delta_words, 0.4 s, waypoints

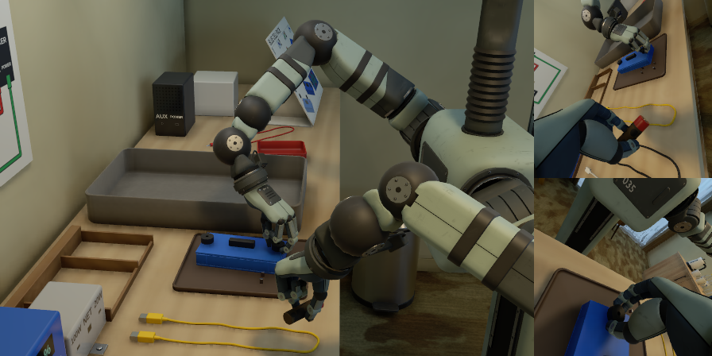R 26 582 1016, 0 100 0, 80 0 -61, 19, tips 11 24 104, 20 56 105, 5 56 105, -8 34 51. L 56 519 722, 0 100 0, 67 0 -74, 5, tips 12 -27 104, 13 -52 105, 5 -38 53, -8 -37 47. Base. Camera 630, 0 40 92, 100 -1 0

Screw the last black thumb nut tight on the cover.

R right 1 down 1 away 1 tipaway 1 cw 48 close 15t504512497i499492498m500494498r500500497 L right 0 close 5t502485495i503515494m500500500r500500500 B500500500
